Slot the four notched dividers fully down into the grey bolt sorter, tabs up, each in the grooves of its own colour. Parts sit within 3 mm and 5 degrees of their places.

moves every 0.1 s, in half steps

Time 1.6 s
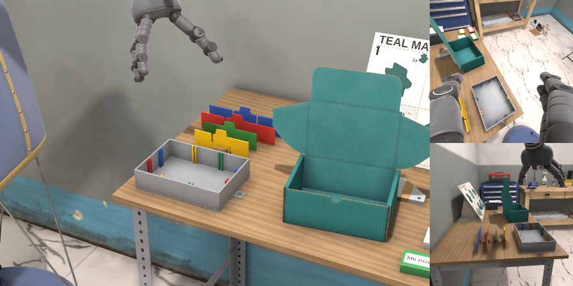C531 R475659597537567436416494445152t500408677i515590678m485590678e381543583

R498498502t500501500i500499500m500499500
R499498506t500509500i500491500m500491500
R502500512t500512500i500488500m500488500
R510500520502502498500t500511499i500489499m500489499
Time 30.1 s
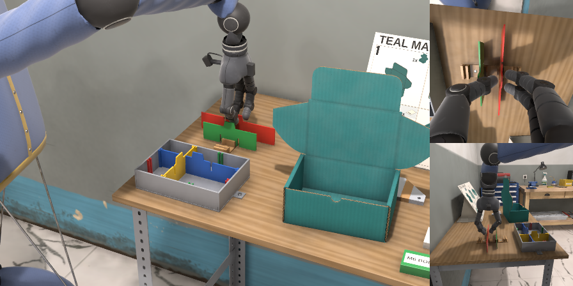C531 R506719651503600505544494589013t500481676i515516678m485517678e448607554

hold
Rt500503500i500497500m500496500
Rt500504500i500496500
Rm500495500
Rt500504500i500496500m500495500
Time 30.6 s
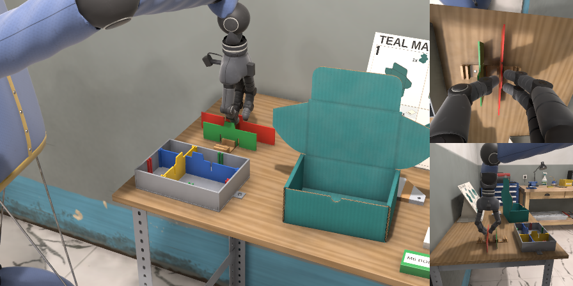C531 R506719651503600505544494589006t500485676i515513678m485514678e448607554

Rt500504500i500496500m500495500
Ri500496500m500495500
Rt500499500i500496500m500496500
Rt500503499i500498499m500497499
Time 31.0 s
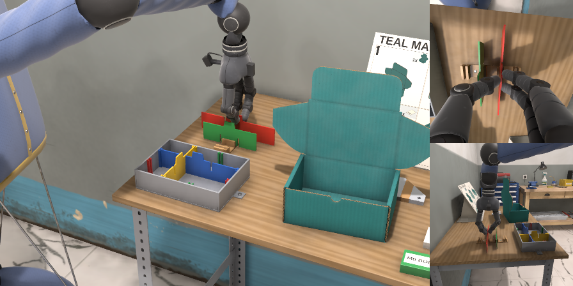C531 R506719651503600505544494589001t500487677i515510678m485510679e448607554

Rt500511495i500494497m500493496
Rt500518492i500490495m500488494
R498496502t500519491i500488494m500487493
R498482502i500487495m500486494
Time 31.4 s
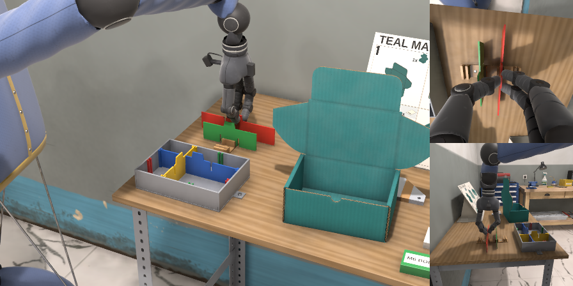C531 R506719651503600505544494589000t500489676i515509677m485509678e448607554

R498464502e490480502
R498436502e480464504
R497414496500496500500i500487494e472454501
R487418474500480498500
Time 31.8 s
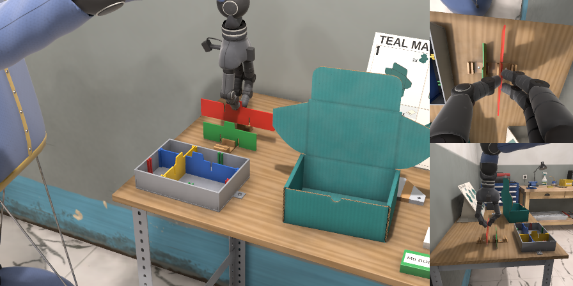C531 R506706651503600506543494590000t500489676i515509678m485509678e443599554

R475434452498462498500
R471462444496444499500
R474488450496430499500e467466474
R478500457494424499500
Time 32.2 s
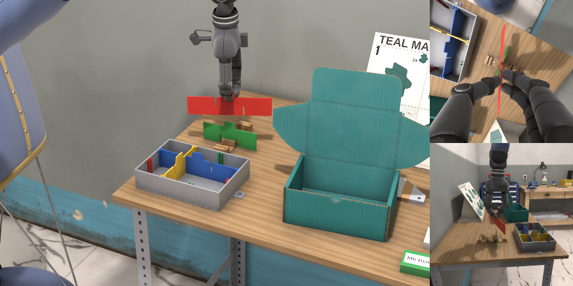C531 R501698639503600505504495600000t500489676i515509677m485509678e434589546

R481498463494426499500
R481496463496426499500
R479496463496424499500e471470489
R479498463496424501500e469468496
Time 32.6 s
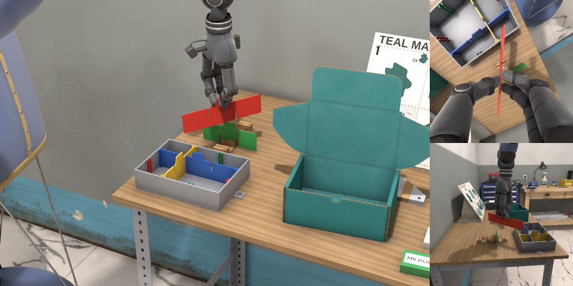C531 R497698630501600502449499586000t500489676i515509677m485509678e427582543

R479498465496426501500e471472495
R481498465496426501500e472474493
R481498465496424501500e473474495
R481496465496424501500e471474495
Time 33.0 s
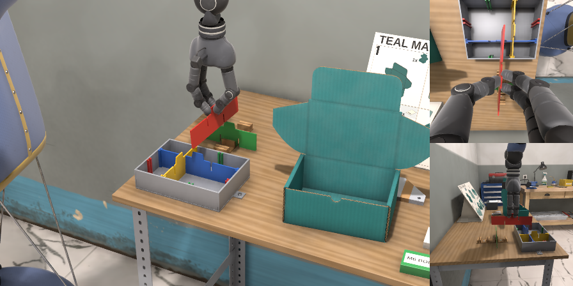C531 R492698622500600500410500543000t500489676i515509677m485509678e420576542

R479498465496426501500e471474495
R481496465498426500500e469474496
R481498463498426502500e469474498
R479498463496424503500
